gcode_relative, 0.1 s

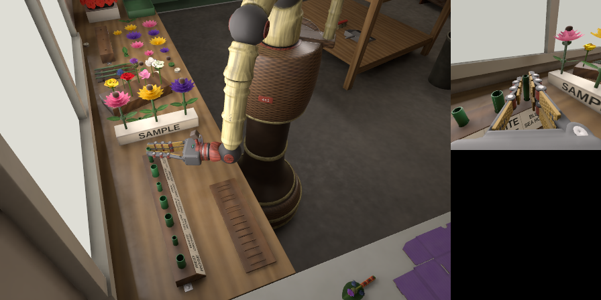R 591 -324 952, 21 -98 -8, -98 -21 1, 15. Base. Camera 1239 148 1772, -65 -20 -73, -30 95 0

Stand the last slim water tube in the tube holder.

G91 G1 X0.0 Y0.0 Z-5.9 A0.0 B0.0 C0.0 S10.3
